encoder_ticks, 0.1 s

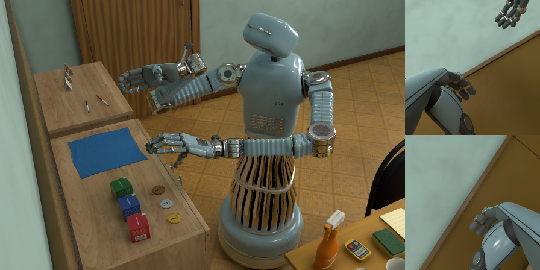R joints 45 62 14 141 8 -109 137, 513 -377 1229, 97 22 7, 22 -97 -7, 108, tips 16 23 126, 25 155 127, 7 155 127, -11 156 122, -28 156 103. L joints 89 29 -77 89 -41 -27 127, 618 -261 1024, 39 -67 -63, -41 49 -77, 108, tips 16 -23 126, 25 -155 127, 6 -155 127, -11 -156 122, -28 -156 103. Torso joints 283. Camera 1497 187 1787, -77 -27 -57, -33 95 -1
2561,2759,2205,3658,2140,805,3605,108,16,23,126,25,155,127,7,155,127,-11,156,122,-28,156,103,3058,2383,1173,3063,1586,1742,3497,108,16,-23,126,25,-155,127,6,-155,127,-11,-156,122,-28,-156,103,283

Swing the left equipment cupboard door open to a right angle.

2560,2758,2205,3658,2139,806,3606,108,16,23,126,25,155,127,7,155,127,-11,156,122,-28,156,103,3053,2377,1169,3055,1603,1715,3519,108,16,-23,126,25,-155,127,7,-155,127,-11,-156,122,-28,-156,103,284
